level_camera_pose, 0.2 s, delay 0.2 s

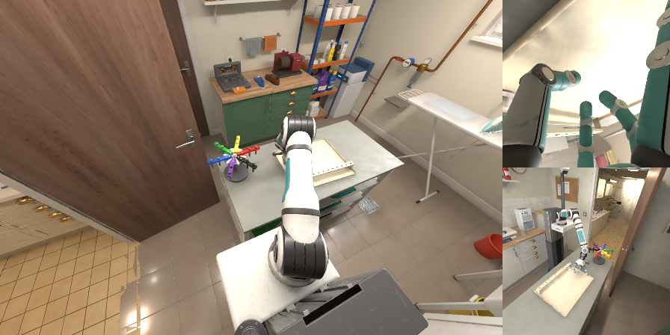R 293 872 758, 46 87 17, 81 -49 32, 34, tips 0 -25 146, 110 -35 132, 15 21 147, -15 20 147, -111 -36 131. Base. Camera 933, 0 78 63, 100 0 0
R573718439546587517581451532034t500500500i500500500m500500500r500500500l500500500 B500500500

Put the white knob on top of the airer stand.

R576723436546587517581451532034t500499500i503499497l498500498
